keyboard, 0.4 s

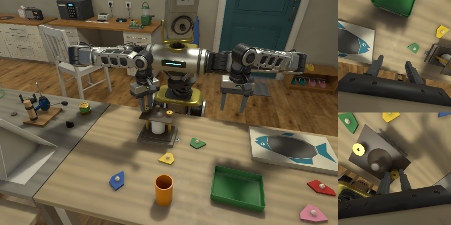R -89 508 746, 1 100 0, -78 1 -62, 25. L 244 454 671, 0 100 0, -98 0 21, 60. Base. Camera 659, 1 58 81, 100 -1 0

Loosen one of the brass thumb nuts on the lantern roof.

R> e11 z10
